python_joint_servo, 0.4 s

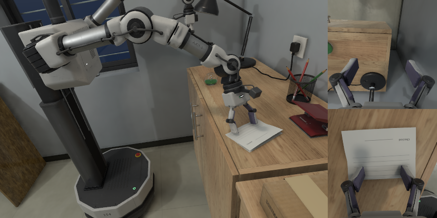R joints 103 9 51 -34 -43 -100, 744 -428 873, 17 -38 -91, -91 -41 0, 76. L joints 129 0 66 0 -62 0, 679 248 1056, 0 0 -100, 0 100 0, 96. Torso joints 672. Camera 508 -944 1302, -5 86 -51, 99 -4 -16
right.servo_j([1.802, 0.160, 0.882, -0.599, -0.754, -1.739])
right.gripper.move(0.076)
left.servo_j([2.243, 0.000, 1.151, 0.000, -1.088, 0.000])
left.gripper.move(0.096)
torso.move(0.672)

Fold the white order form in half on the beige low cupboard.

right.servo_j([1.827, 0.162, 0.906, -0.603, -0.756, -1.739])
right.gripper.move(0.080)
